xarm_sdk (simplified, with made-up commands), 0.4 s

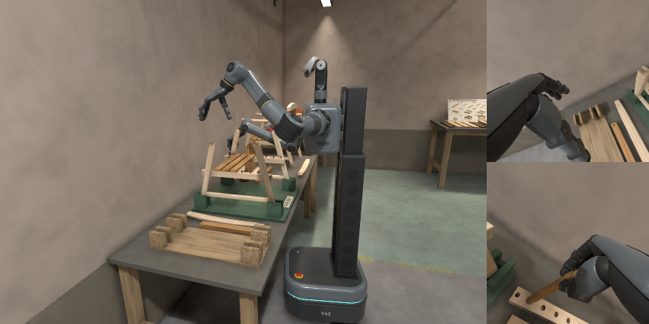R 609 -441 218, 2 -1 -100, 98 -18 2, 6, tips 16 35 123, 24 56 125, 6 57 125, -13 49 121. L 530 294 549, 0 0 -100, -100 0 0, 96, tips 17 13 122, 29 -106 123, 6 -107 125, -18 -107 121. Base. Camera 201 1554 703, 16 -95 -27, -99 -16 -4
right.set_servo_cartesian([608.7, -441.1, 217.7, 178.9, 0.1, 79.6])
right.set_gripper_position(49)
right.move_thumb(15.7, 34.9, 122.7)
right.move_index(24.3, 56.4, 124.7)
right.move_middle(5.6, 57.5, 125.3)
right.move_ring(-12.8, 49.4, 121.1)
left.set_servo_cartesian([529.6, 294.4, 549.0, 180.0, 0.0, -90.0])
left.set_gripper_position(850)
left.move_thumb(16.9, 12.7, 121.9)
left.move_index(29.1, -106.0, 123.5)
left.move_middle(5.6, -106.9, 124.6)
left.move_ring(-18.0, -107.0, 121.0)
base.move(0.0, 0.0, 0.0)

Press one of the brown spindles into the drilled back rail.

right.set_servo_cartesian([609.5, -441.7, 215.6, 179.2, 0.1, 79.6])
right.set_gripper_position(74)
right.move_thumb(15.7, 33.6, 122.7)
right.move_index(24.4, 58.5, 124.8)
right.move_middle(5.6, 58.6, 125.3)
right.move_ring(-12.8, 52.0, 121.1)
left.set_servo_cartesian([530.4, 293.9, 548.5, 180.0, 0.0, -90.0])
